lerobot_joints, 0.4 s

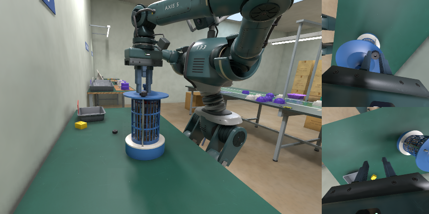R joints 111 33 -89 116 -69 93 -96, 355 -84 292, 0 0 -100, 0 100 0, 40. L joints 118 48 -109 109 108 -87 -22, 428 209 256, 0 1 -100, 98 20 0, 23. Torso joints 403. Base. Camera 554 698 320, -35 -91 -24, -94 35 4
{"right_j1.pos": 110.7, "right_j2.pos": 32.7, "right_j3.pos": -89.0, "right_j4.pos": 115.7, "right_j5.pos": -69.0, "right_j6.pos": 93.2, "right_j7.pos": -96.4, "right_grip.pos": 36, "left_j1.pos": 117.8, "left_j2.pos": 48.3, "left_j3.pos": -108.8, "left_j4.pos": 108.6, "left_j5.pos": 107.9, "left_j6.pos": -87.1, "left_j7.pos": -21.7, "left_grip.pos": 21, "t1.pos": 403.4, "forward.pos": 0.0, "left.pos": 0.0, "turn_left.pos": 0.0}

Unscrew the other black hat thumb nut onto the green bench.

{"right_j1.pos": 110.6, "right_j2.pos": 32.9, "right_j3.pos": -89.1, "right_j4.pos": 115.8, "right_j5.pos": -69.2, "right_j6.pos": 93.1, "right_j7.pos": -96.4, "right_grip.pos": 36, "left_j1.pos": 120.4, "left_j2.pos": 47.3, "left_j3.pos": -112.5, "left_j4.pos": 108.9, "left_j5.pos": 109.1, "left_j6.pos": -84.6, "left_j7.pos": 26.9, "left_grip.pos": 0, "t1.pos": 404.5, "forward.pos": -0.1, "left.pos": 0.0, "turn_left.pos": 0.0}
